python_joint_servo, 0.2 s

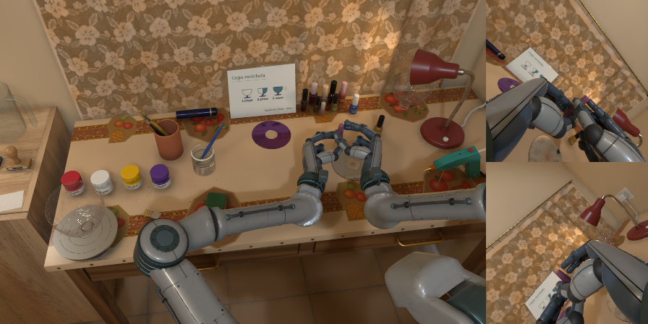R joints 152 15 29 123 -8 76 30, 612 -34 940, 74 67 1, 66 -74 13, 25, tips 15 28 122, 24 67 123, 6 67 123, -9 32 79, -18 32 70. L joints 112 41 64 117 -24 62 4, 617 -25 906, 53 -85 0, -84 -53 -9, 12, tips 16 -35 122, 23 -61 122, 7 -63 123, -8 -29 65, -17 -31 56. Torso joints 544. Camera -84 227 1654, 65 -1 -76, -4 -100 -2
right.servo_j([2.653, 0.254, 0.510, 2.146, -0.133, 1.327, 0.521])
right.gripper.move(0.025)
right.move_thumb(0.015, 0.028, 0.122)
right.move_index(0.024, 0.067, 0.123)
right.move_middle(0.006, 0.067, 0.123)
right.move_ring(-0.009, 0.032, 0.079)
right.move_little(-0.018, 0.032, 0.070)
left.servo_j([1.963, 0.717, 1.114, 2.041, -0.418, 1.074, 0.061])
left.gripper.move(0.012)
left.move_thumb(0.016, -0.035, 0.122)
left.move_index(0.023, -0.061, 0.122)
left.move_middle(0.007, -0.063, 0.123)
left.move_ring(-0.008, -0.029, 0.065)
left.move_little(-0.017, -0.031, 0.056)
torso.move(0.544)

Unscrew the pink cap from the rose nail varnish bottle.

right.servo_j([2.644, 0.243, 0.509, 2.137, -0.143, 1.338, 0.522])
right.gripper.move(0.013)
right.move_thumb(0.015, 0.034, 0.122)
right.move_index(0.024, 0.062, 0.123)
right.move_middle(0.007, 0.061, 0.123)
right.move_ring(-0.009, 0.031, 0.078)
right.move_little(-0.018, 0.032, 0.071)
left.gripper.move(0.000)
left.move_thumb(0.016, -0.047, 0.117)
left.move_index(0.022, -0.056, 0.121)
left.move_middle(0.006, -0.055, 0.120)
left.move_ring(-0.008, -0.029, 0.064)
left.move_little(-0.016, -0.031, 0.058)
